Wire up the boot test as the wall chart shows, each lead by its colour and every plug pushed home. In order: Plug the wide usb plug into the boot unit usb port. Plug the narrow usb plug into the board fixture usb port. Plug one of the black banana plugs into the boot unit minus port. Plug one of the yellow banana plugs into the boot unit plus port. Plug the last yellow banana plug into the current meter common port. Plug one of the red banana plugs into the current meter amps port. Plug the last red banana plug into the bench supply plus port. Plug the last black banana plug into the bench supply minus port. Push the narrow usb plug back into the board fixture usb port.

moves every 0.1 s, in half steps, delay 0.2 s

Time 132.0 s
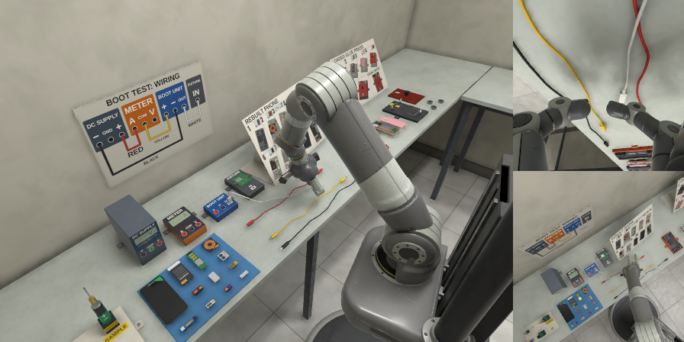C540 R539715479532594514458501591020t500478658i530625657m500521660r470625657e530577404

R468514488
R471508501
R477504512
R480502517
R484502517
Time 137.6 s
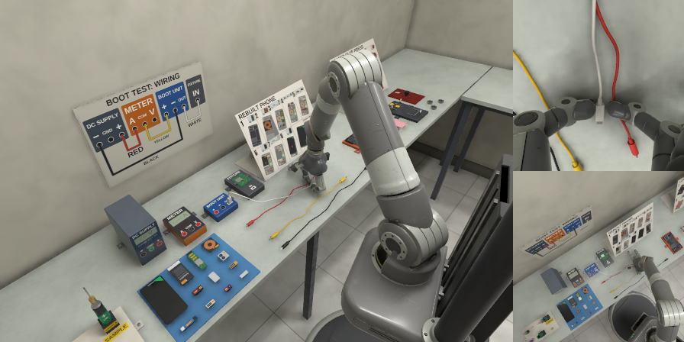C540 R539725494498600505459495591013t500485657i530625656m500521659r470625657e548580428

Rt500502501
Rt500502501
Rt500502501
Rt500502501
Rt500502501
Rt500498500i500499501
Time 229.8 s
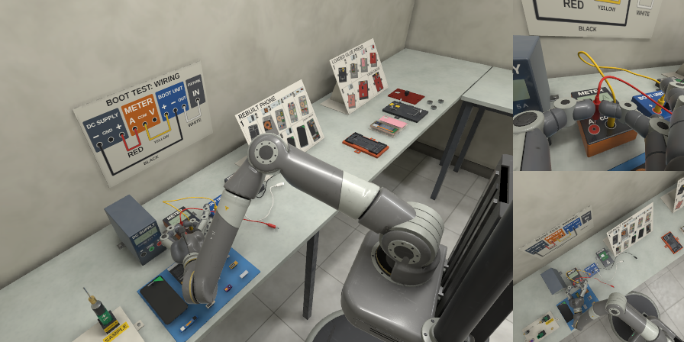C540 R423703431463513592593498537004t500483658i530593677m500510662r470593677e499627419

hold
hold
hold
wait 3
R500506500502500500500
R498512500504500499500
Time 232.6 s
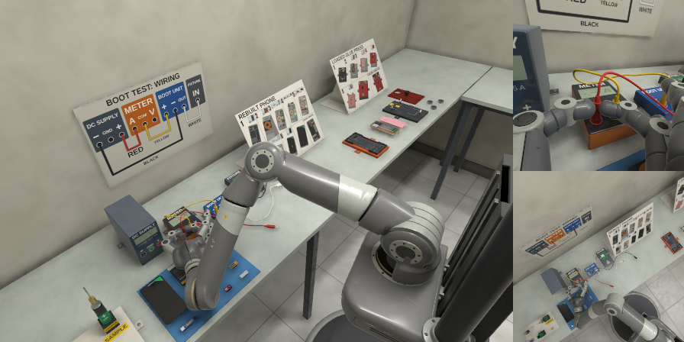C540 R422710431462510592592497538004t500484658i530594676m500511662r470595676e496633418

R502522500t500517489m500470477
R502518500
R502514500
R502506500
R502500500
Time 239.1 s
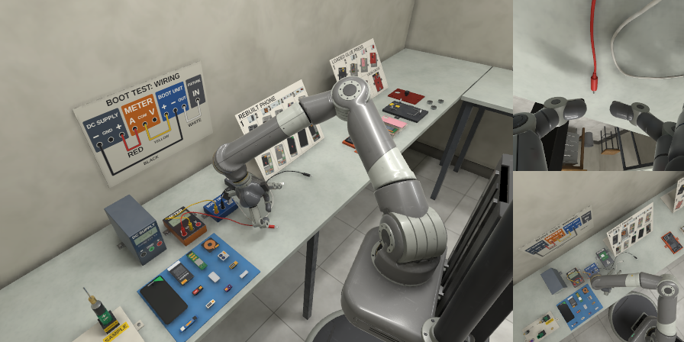C540 R495711444541591499518493598029t500472658i530622659m500525660r470625657e557609456

R498538502
R498544502
R500540500500502500500
R500532500e498526512
R500522500
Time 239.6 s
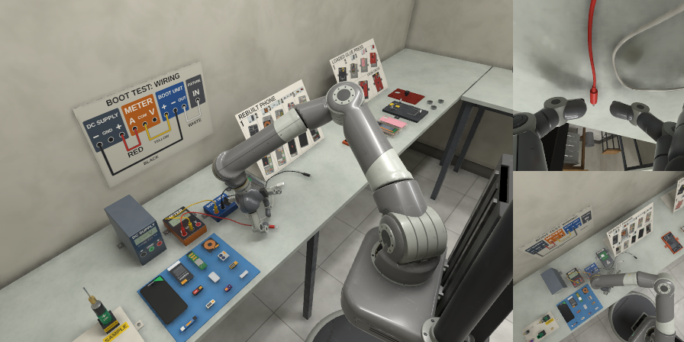C540 R494720444542591498520493598029t500472658i530622659m500525660r470625657e554615458

R500516500
R500512500
Ri500502498
R500508502t500505501i500502498m500496500
R500506502500500500500t500506501m500495500
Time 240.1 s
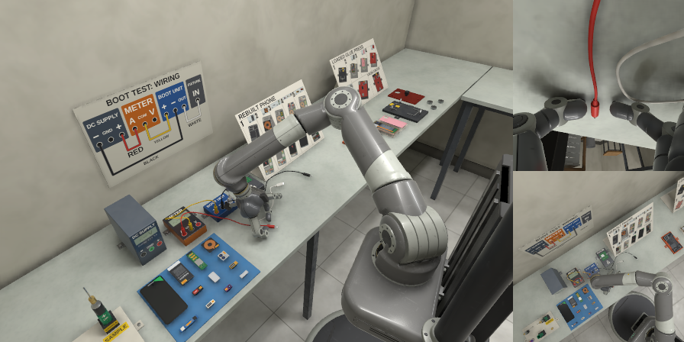C540 R494724444541591498520493598028t500473657i530623659m500525660r470625657e553618460

Rt500504501m500495500
Rt500503501m500495500
R502506502m500495500
Rt500502501m500495500
Rt500502501m500495500
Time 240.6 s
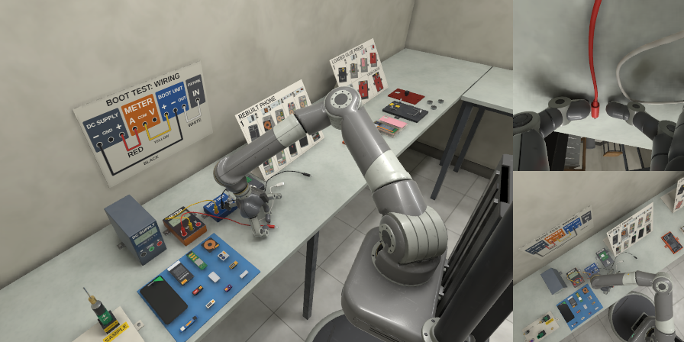C540 R494724444541591498520493598017t500478657i530623659m500518660r470625657e553618460

Rt500503501m500495500
Rt500503501m500495500
Rt500504501m500495500
Rm500495500
Rt500499501m500498500
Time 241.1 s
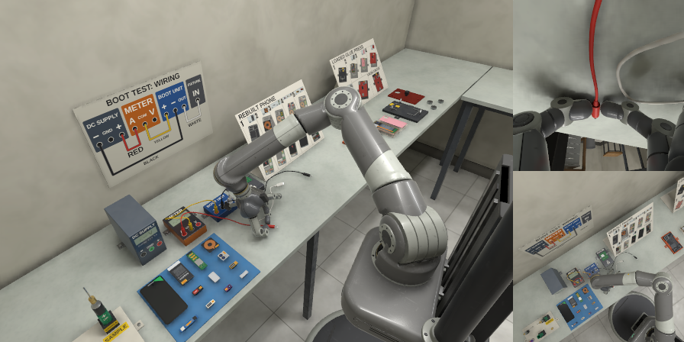C540 R494724444541591498520493598007t500481657i530623659m500511660r470625657e553618460

Rt500501499i500501499m500495497r500497502
R502500502i500499500r500496503
R502494500t500503499i500499501m500495497r500495504
R502488500r500496504
R500482500t500504499i500500499m500495498r500496503
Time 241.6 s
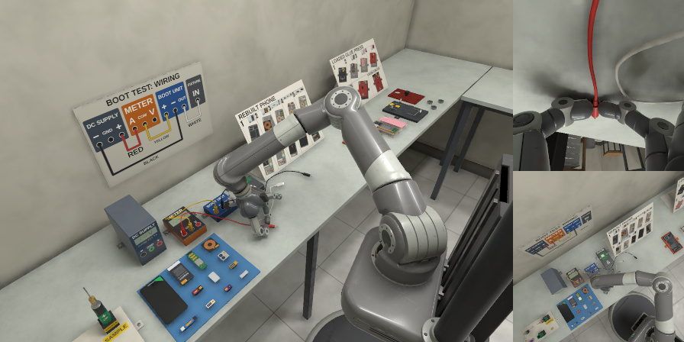C540 R494723444541591498520493598005t500481657i530620661m500509660r470621659e554617459

R500474500t500505498i500499500m500494497r500495504
R500468500i500497502m500493497
R500466500t500506498i500492506m500492496r500493505
R500470500t500506497m500491495r500492505e507486495
R500482500t500507497i500492506m500490495r500492505
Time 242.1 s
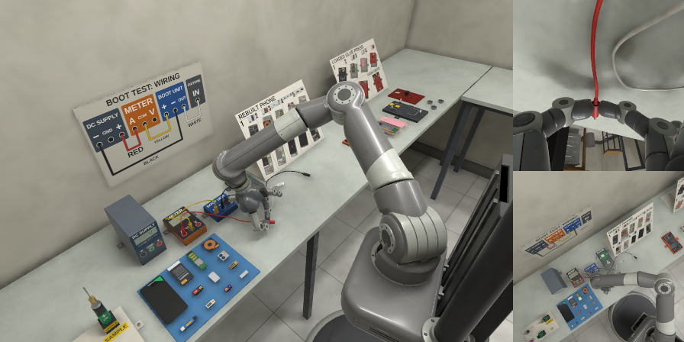C540 R494716444541591498520493598004t500482658i530617663m500509660r470615665e555612457

Ri500492505m500489494r500492505
Rt500508496i500492505m500488494r500493504
Ri500493504m500487493r500493504
R500498500t500509495i500493504m500487492r500494503
R500490500i500493503m500486492r500495503
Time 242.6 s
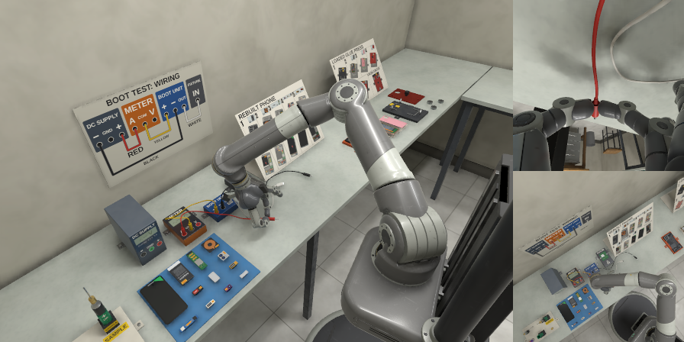C540 R494714444541591498520493598004t500482658i530605671m500509661r470603672e556611457

R500480500500498500500i500493503m500486491r500495503
R498462498501494506500
R493446497502486513500i500497502r500496502
R487440495505478517500e538472491
R481442492506474522500e542480496
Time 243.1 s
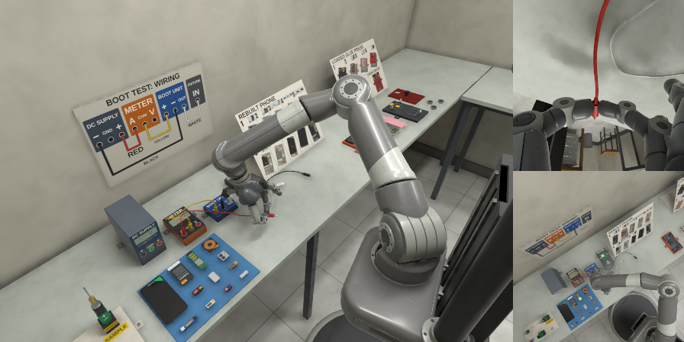C540 R493705444537593501515493599004t500482658i530597675m500509661r470597676e559606455

R477446491506472522500t500512493i500498501m500483489
R476450489506470520500t500513493m500481488
R472456488509470518500t500514492i500500499m500480487r500501499
R469458490511470518500i500502499m500479487r500502499
R469460490511470518500t500514491i500504498m500478485r500504498e519506506
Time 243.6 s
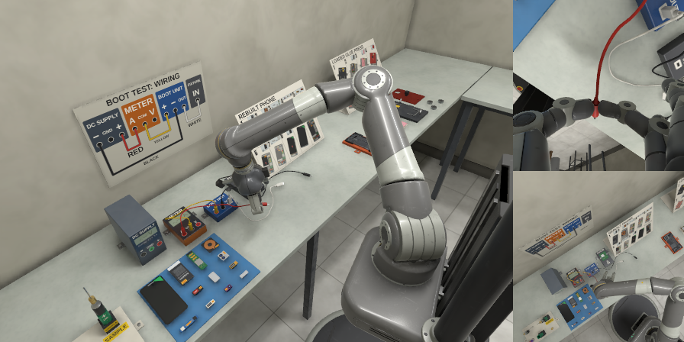C540 R486691442516598515488487598004t500482658i530595676m500509661r470595676e569601454

R470462488511470516500t500515491i500505498r500504498
R468466488512468512500m500477484
R466466487514468511500t500516490r500502499
R464464487514468511500m500476483
R464464487514468511500e493512507
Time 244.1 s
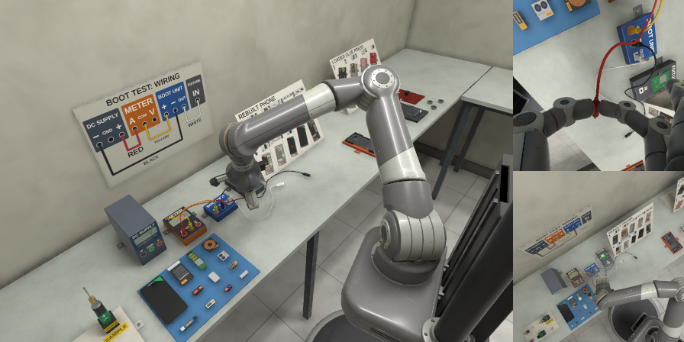C540 R477680439495596528462472588003t500483659i530600674m500509661r470599674e572602454

R464466487517468507500t500517489i500499500m500474482r500499500e487512506
R462468485517468505500
R458468484518468503500t500518488i500498501m500473480r500498501
R458470486516468501500
R456470485516466499500i500498501m500472479r500498501
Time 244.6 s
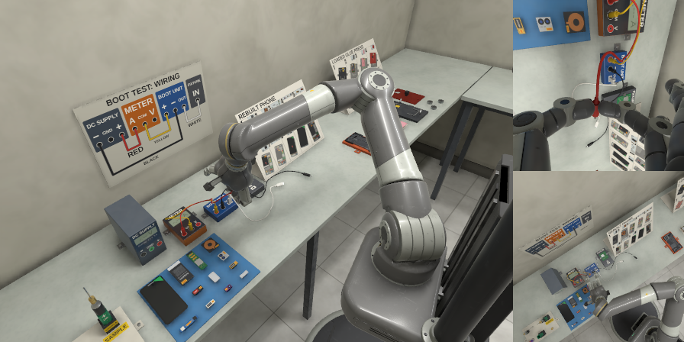C540 R466670435479590539439457567003t500483659i530599674m500509662r470599674e567603455

R454472485517468497500e463512501
R452472483517468495500t500519487i500498501m500471478r500497501e457512500
R450474482518468493500e456510496
R450474484518468491500
R448474484516468491500i500498501r500499501
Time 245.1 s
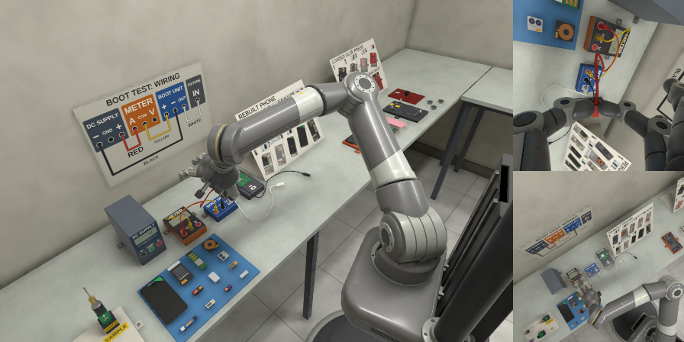C540 R452662431469584544420452537003t500483659i530596675m500509662r470596675e556606454

R447476481514468489500
R447480481512468488500e447516488
R445484479513470486500e443522487
R443488479513470484500
R440494474511470484500
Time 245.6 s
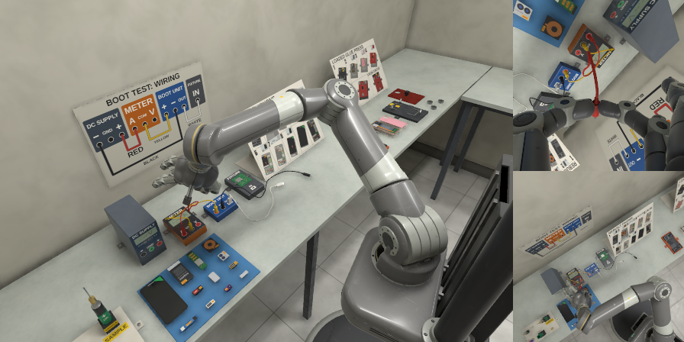C540 R437656426466582545408460504003t500483659i530595676m500509662r470595676e541610450

R443502471509470483500
R450518466509470483500e439532478
R456532463508470481500
R469548461506468481500
R481560462506470481500
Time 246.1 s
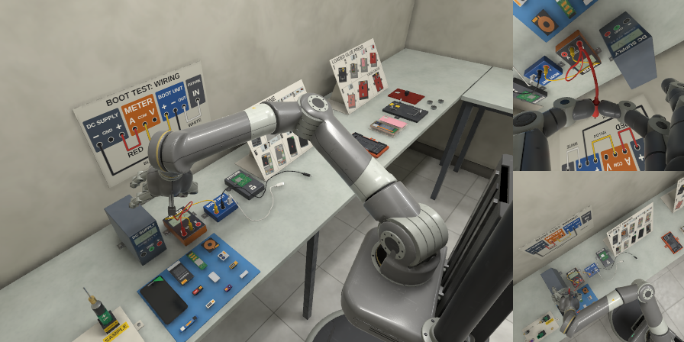C540 R422659417469585543406479473003t500483659i530595676m500509662r470595676e524616443

R491568464504470480500e465548493
R497574465502470478500e468554496
R501582465502472478500e472556497
R505590466500472480500e474558497
R506598471498474479500e478562498
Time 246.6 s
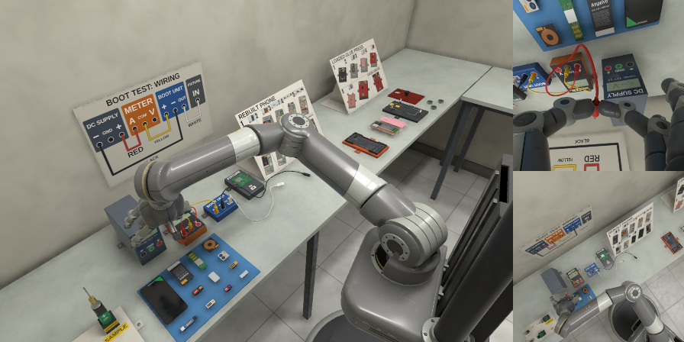C540 R419679407475589538416499447003t500483659i530595676m500509662r470595676e514629441

R507602477498478481500e478568496
R500602488499482485500e482572497
R492596500498486489500t500518488m500473481r500499500e486574497
R478570518497492493500t500518487m500472480e491560496
R470542531498496498500t500519487m500471479e491544494
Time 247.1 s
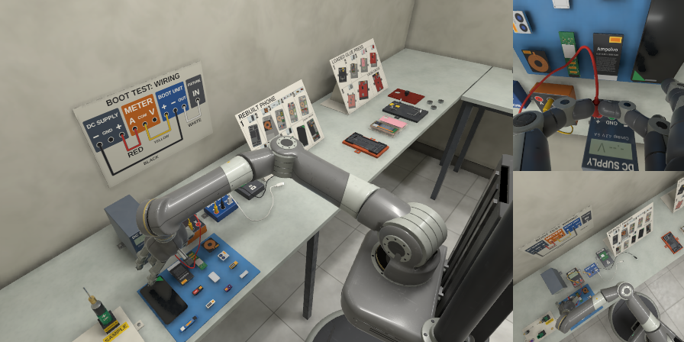C540 R420707402484593532429512431003t500483659i530595676m500509662r470594676e509649440

R472518529m500471478e494526497
R479506526r500501500e494510497
R484504517e494506497
R490498508502500500500e495502495
R497498506t500518488i500498501m500474481r500499500e498502498
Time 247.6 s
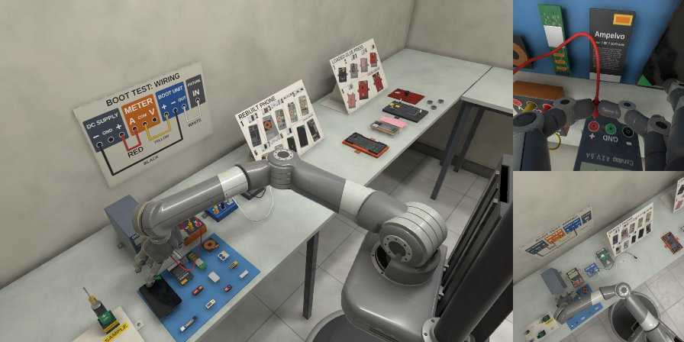C540 R413713409484594531430512429003t500483659i530596676m500509662r470595676e508655439

Rt500515490i500498501m500478485
Rt500514490
hold
Rr500501500
hold
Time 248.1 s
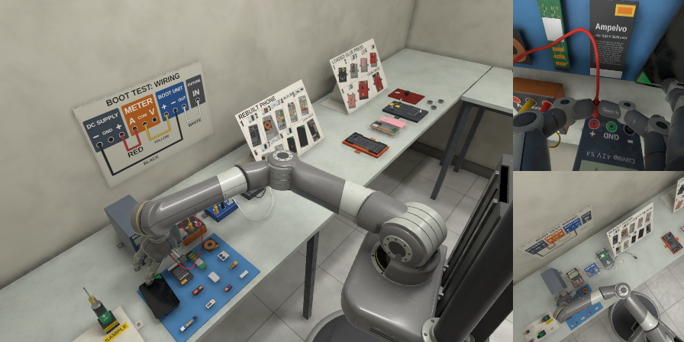C540 R412713409484594531430512429003t500483659i530595676m500509662r470593676e507656439

R497500504
R492498509
R490498510
R490500508
R493500507
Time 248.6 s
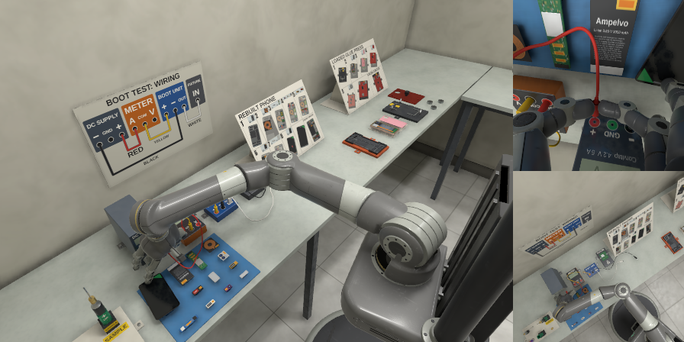C540 R411713411484594531430512429003t500483659i530594677m500509662r470595676e507656438

R493500507
R493500507
R493500507
R495500505t500513492m500481487r500499500
Rt500514491m500479485
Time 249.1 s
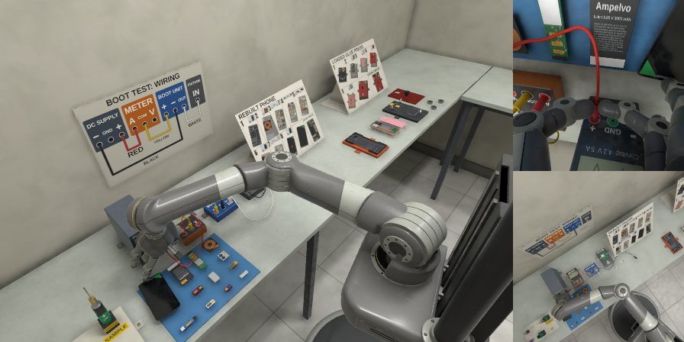C540 R409713412484594531430512429003t500483658i530594677m500510662r470595676e506656438

Rt500515490m500476483
Rt500517489m500474481r500501500
Rt500519487m500471477
R497500504
R493500505
R490500508
R492500509
R494500511
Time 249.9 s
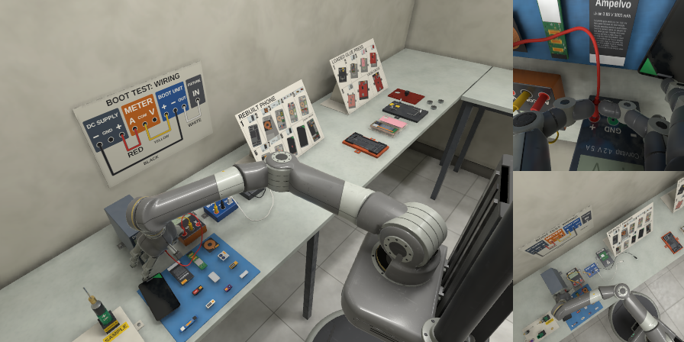C540 R408713413484594531430512429003t500483658i530594677m500510662r470595676e506656437

R493500513
R491500515
R487500514
R487502514e497510495
R488502512
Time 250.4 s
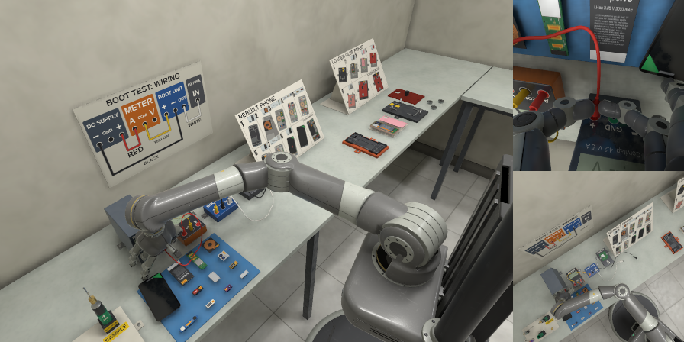C540 R408713414484594531430512429003t500483658i530594677m500510662r470595676e506656437

R489500512
hold
R497502506
R502502498
R505502497
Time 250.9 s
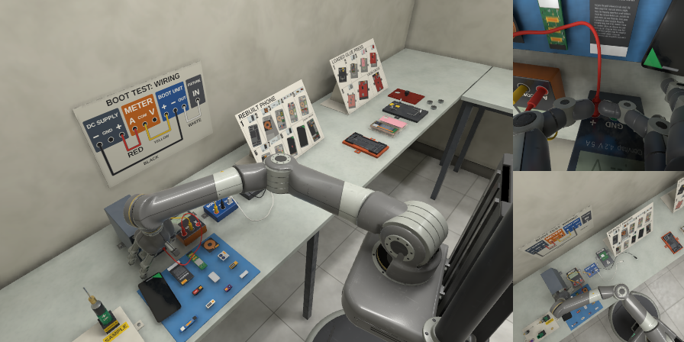C540 R406712415484594531430512429003t500483658i530594677m500510662r470595676e506657437

hold
hold
R498500502
R495500505t500514491m500477483
Rt500505497m500491495
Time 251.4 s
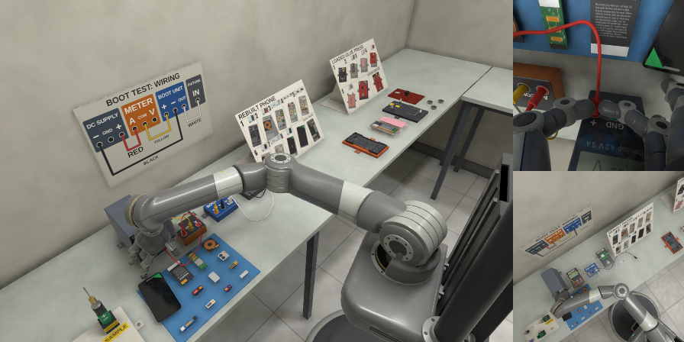C540 R407713415484594532430512429003t500483658i530594677m500510662r470595676e506657437

R495502505t500499500m500501500
Rt500498500m500502500
Rt500496500m500504500
R500500502t500495500m500505500
Rt500490500i500515492m500513499r500512493
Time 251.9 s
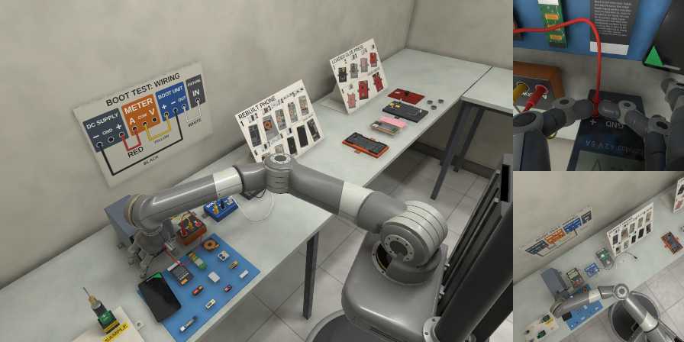C540 R406713416484594532430512429005t500482658i530594677m500510662r470595676e505657436

Rt500494500i500520489m500511499r500515492
Rt500498500i500523486m500508499r500528481
Ri500516489r500523484
Ri500512491m500500499r500514490
Rr500505496
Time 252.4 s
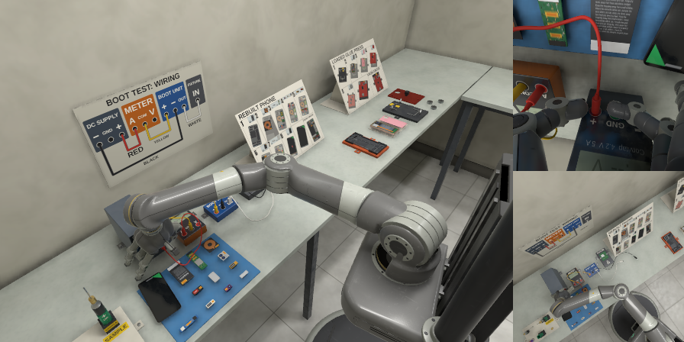C540 R406713416484594532430512429025t500474658i530614665m500522661r470615665e506657437

R500498498i500505496
R503488494
R506478491r500503497
R511466486
R514458478r500504496
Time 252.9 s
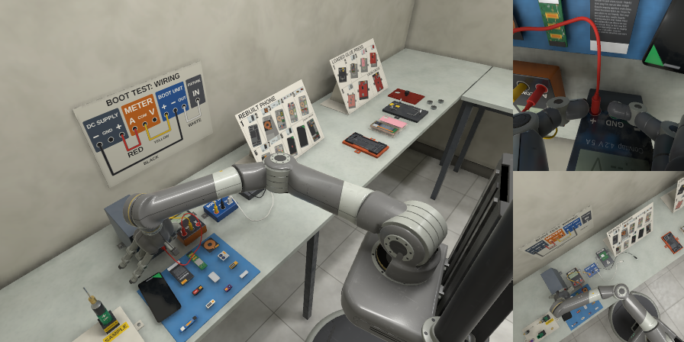C540 R406711415484594531430512429023t500475658i530624658m500522660r470622660e506655437

R517458475e502472500
R517466477e498476498
R511482488r500504496e496488497
R503494496r500503497e498492498
Re498496498
